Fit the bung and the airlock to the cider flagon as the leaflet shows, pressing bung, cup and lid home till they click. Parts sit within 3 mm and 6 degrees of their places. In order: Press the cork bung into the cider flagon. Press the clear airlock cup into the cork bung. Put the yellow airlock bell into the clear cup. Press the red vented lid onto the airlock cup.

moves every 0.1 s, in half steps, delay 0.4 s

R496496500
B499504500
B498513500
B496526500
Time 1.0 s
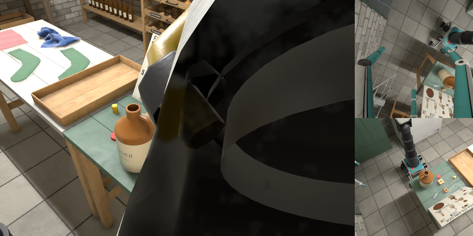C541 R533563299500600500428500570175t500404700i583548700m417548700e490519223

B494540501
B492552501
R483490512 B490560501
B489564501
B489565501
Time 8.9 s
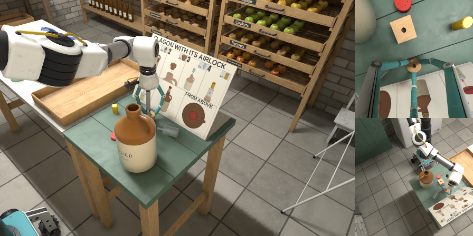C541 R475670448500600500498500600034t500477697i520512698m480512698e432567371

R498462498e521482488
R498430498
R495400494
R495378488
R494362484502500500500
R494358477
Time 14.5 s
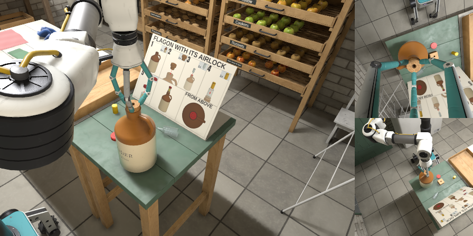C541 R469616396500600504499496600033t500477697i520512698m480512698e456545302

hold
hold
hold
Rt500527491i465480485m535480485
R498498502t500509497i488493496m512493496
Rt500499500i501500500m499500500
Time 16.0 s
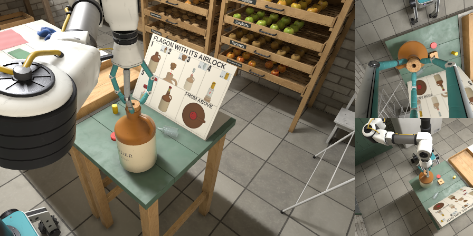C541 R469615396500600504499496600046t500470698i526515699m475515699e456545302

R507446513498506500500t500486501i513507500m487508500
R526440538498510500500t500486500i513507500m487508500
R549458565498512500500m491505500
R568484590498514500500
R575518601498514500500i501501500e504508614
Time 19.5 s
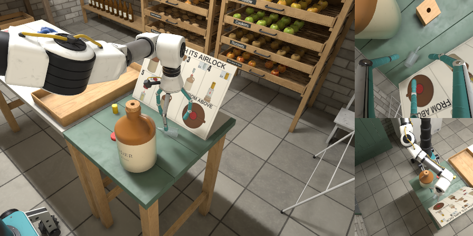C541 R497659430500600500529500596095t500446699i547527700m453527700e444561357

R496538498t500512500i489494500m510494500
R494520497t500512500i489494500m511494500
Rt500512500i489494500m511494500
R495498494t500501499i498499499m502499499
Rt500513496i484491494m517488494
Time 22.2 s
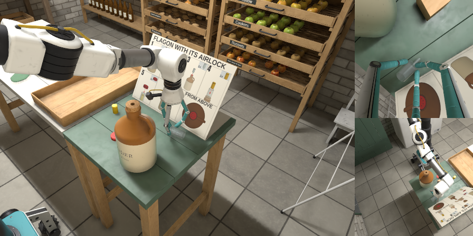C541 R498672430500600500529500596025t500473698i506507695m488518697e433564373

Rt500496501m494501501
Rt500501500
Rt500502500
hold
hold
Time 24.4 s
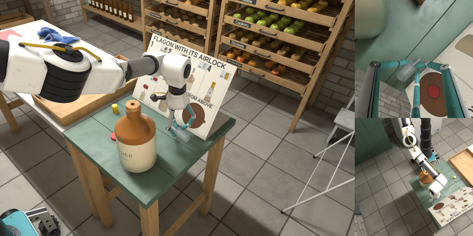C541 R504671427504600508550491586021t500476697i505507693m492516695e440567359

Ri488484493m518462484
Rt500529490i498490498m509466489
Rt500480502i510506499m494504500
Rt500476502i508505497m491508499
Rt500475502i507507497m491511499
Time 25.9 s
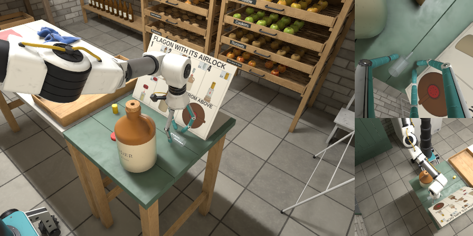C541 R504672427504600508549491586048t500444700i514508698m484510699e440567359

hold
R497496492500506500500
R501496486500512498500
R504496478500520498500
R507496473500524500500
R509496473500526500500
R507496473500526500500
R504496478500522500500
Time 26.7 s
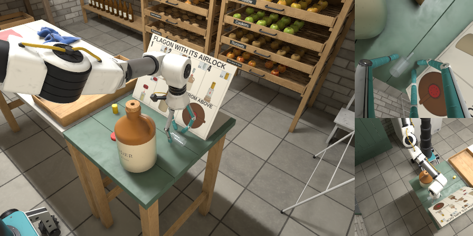C541 R504672427504600508552491585048t500444700i515509700m484509700e440567358

R504496481500516500500
R503496488500510500500
hold
hold
hold
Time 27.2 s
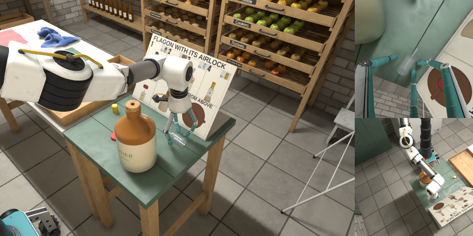C541 R506672422506600507565491575048t500444700i515509700m484509700e442568353

Rt500513500
Rt500518501
Rt500514502
Rt500513502
Rt500514501
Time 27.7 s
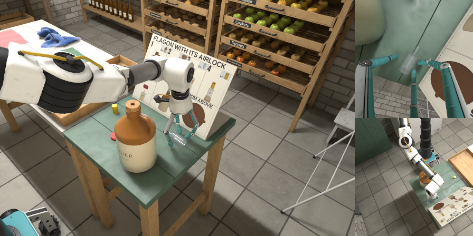C541 R507672420506600506568491573048t500445700i515509700m484509700e442568352

Rt500516500
Rt500516498i501497499m501497499
Rt500514498i501494498m501493499
Ri501489498m501489499
Ri500486498m501485498
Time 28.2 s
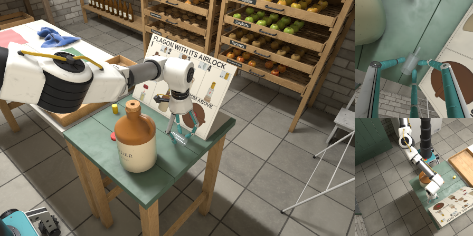C541 R507672420506600506568491573035t500467703i515511700m484511700e442568352

Ri500483498m501482497
Ri498483498m500481497
R494496497
hold
hold
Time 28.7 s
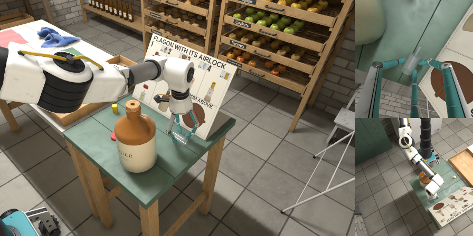C541 R507672420506600506568491573034t500467704i516510699m485510700e442568352

hold
Rt500509499i500502500m500502500
Rt500501500i500500501m501500500
Ri500499500m500499500
hold
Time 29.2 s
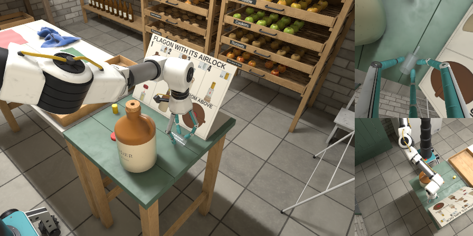C541 R507671420506600506568491573034t500463704i515506699m484506699e443568352

Rt500501500
hold
hold
Rt500518495i498499500m502500500
Rt500532490i481490492m519491493
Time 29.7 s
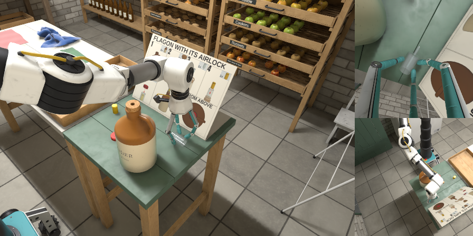C541 R507671420506600506568491573035t500462704i515508700m484508699e443568352

Rt500544484i464479481m536479482
Rt500549480i455469471m545470472
Rt500547481i463467476m536469476
Ri470467478m531468478
Ri470467479
Ri471466479m530467478
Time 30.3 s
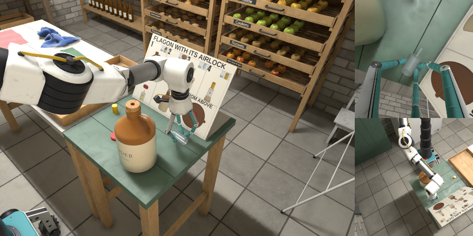C541 R507672420506600506568491573024t500471701i503513697m495512697e443568352

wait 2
R496476500500498496500i473466480m529467479
R496456498499496492500e522486464
R492432499496490482500i474465480m528466480
R490420497493484473500
R484412498492480463500
R482412498492478459500i475465481m526467481
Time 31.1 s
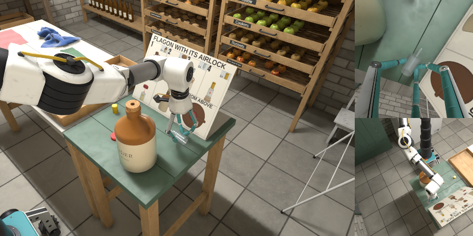C541 R507671420506600506568491573023t500471700i503512696m495512697e443568351

R479410496492476457500
R479410496492476459500t500549480i476465481m525466481
R477410494492476459500
R477412494492476459500i477465482m524466481
R475414491492476457500e514480458
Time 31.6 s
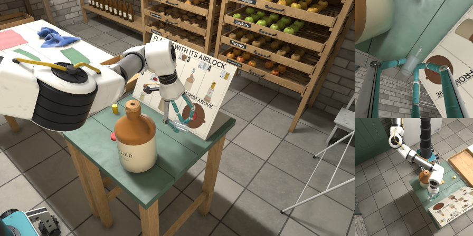C541 R507655420527596503556481581022t500470701i504511696m495511697e449565337

R473414489492476457500i478465483m523467482
R469416487492476457500
R466418483492476457500i480466484m522467483
R462420482490476457500
R460420480490476457500
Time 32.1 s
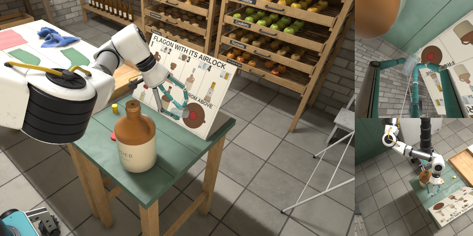C541 R505637419553584505534473590022t500468701i504509696m495509697e452562326

R455424476490476457500i481465484m520467484
R453426475492476457500e504488463
R447432471492476457500i482465484m519467484e502490462
R443436470492478457500e502490464
R438442464492478457500i483467485
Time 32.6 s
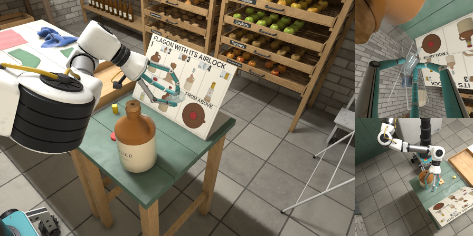C541 R500619416574566511510472596021t500467701i504508697m495508697e453559319

R434450463492478457500
R429456459492476457500
R427464457492476457500
R425472453492476457500
R425478453492476457500e492504463
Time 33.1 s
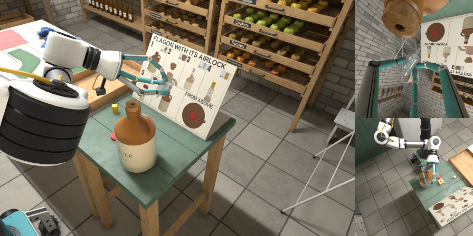C541 R490605410588543521487479597021t500466701i504507697m495507697e454557312

R425486453492478457500e493506467
R429490457494478460500e493502473
R442496464495484468500e492506477
R455498474496488476500
R472500485
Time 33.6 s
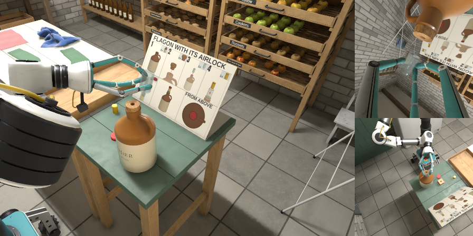C541 R476598403592518534466492594021t500466701i504507697m495507697e452559304

R485500493499496492500
hold
Rt500553479i484467485m518468484
hold
hold
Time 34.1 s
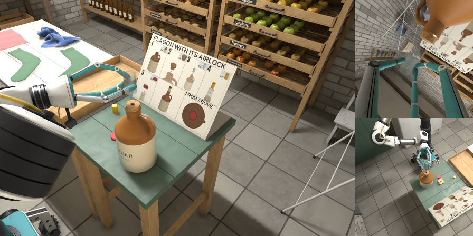C541 R467596397590503543457502590021t500466701i504507697m495507697e451560301

hold
hold
R498498502
hold
hold
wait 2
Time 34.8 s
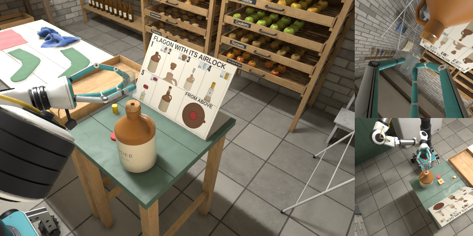C541 R466596397590502544456502590021t500466701i504507697m495507697e451560301

R498506504500500498500
R499516508
R499524510
R497524508
R496520504
R496518500
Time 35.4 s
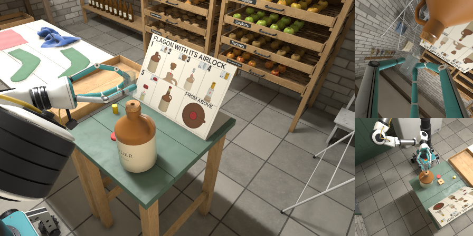C541 R467597398590501544456502590021t500466701i504507697m495507697e451560301

R496520500
R498524500
R498528500t500554478i485468486m518468485
R496530500
R496530500e489518495
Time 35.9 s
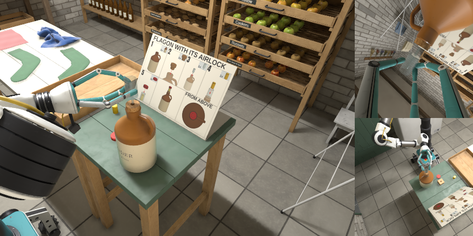C541 R467602399590501544456503590021t500466701i504507697m495507697e450563303

R496530500e487522491
R498528500
R496526498498500500500
R498526500
R498526500i488469488
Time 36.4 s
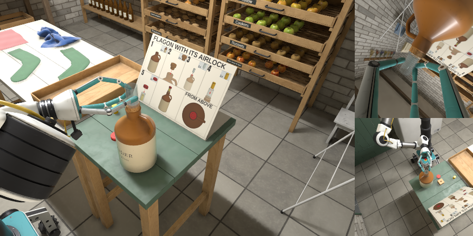C541 R467608399590501544456503590021t500466701i504507697m495507697e449566304

Rt500553481i468476477m538477476
hold
R498512498
R496502500
R496496500
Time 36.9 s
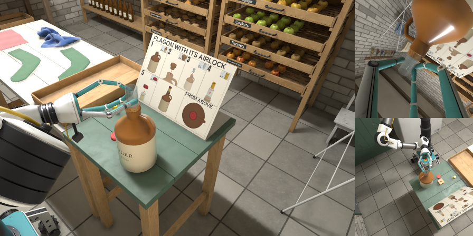C541 R467609399590499543457504590021t500464701i501505696m492505697e447569304

R496492502
hold
hold
hold
R494494503i469474478m535474477
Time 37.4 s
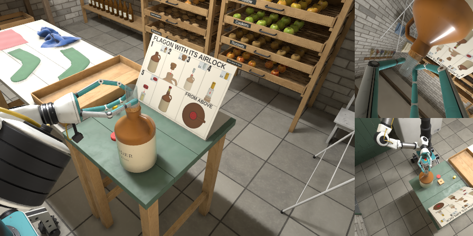C541 R467609399590500543457504590022t500467700i500508695m493508697e447568303

hold
hold
hold
R494496505t500526494i483486491m519486491
R494498505t500499500i499500500m500500501
R495498507i501500500m499500500
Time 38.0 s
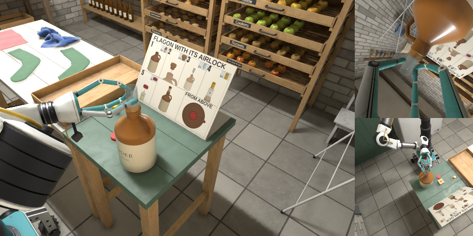C541 R467609399590501543457504590022t500467700i501508696m494508697e447568303

R495498507t500499500i500501500m499501500
R495498507t500500499i501501499m499501499
Rt500500499i501501500m498501500
Rt500495499i514505502m487506501
Rt500489500i526510503m478510502
Rt500486500i527510503m478510502
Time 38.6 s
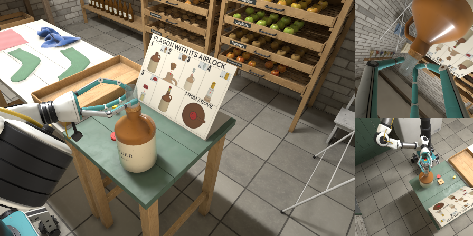C541 R467609399590501543457503590027t500463700i503509696m492509697e447568303

Rt500493500i518506501m486506501
Rt500501500i509502500m493502500
Rt500505500
Rt500505500
Rt500505500
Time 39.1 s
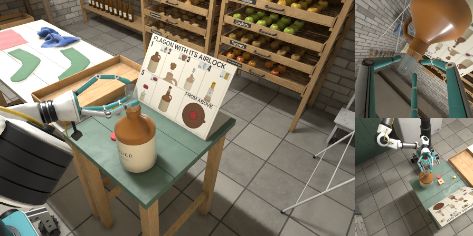C541 R466609400590501543456503590065t500450700i527519699m471519699e447568304

Rt500505500
Rt500505500
R485492495t500503500
R466484485
R442478482498500502500e486518481
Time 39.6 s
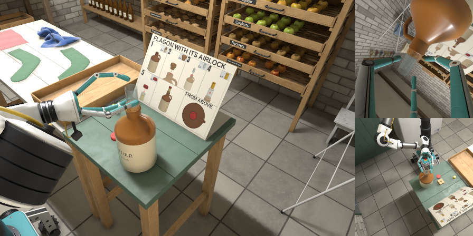C541 R466609400590501543457503590073t500454700i536521699m464521699e447568303

R420476486494498505500e475534476
R418484506489496513500e472538485
R435502535480492522500
R458516559475490529500
R471526573469486533500
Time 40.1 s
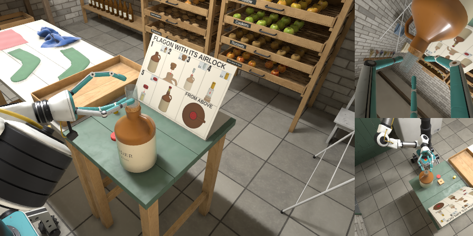C541 R463608398590502543456504590070t500458700i536521699m464521699e446569302

R476530577469486535500
R478530579468486538500
R478532579468486538500
R480534578468486538500e517484552
R480534578468486538500
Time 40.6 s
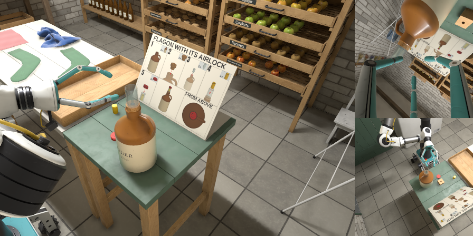C541 R451610405586521546451508587070t500458700i536521699m464521699e443575304

R480534578468486538500
R480534578468486538500
R482536578468486538500
R482540578468486538500
R482540578468486538500
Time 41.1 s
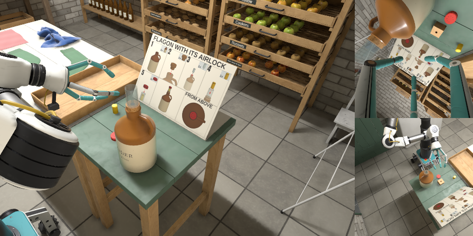C541 R447619421573551546441513580070t500458700i536521699m464521699e446574315

R484542576466488538500
R484542576468488538500
R484546576468488538500
R484550574468486540500
R485552572468486540500
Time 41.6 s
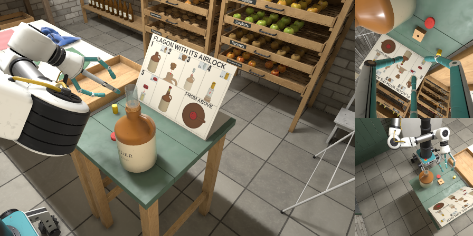C541 R443629436552577537431513571070t500458700i536521699m464521699e447571329

R487554570468486538500
R488558564470488537500
R490562557471488535500
R492558543475490531500
R493546529480492522500
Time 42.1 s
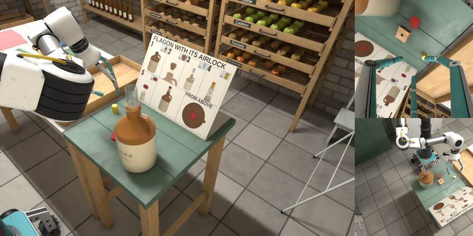C541 R439640450527594521422509562070t500459700i536521699m464521699e445568348

R495530513488494515500
hold
hold
R498500498
hold
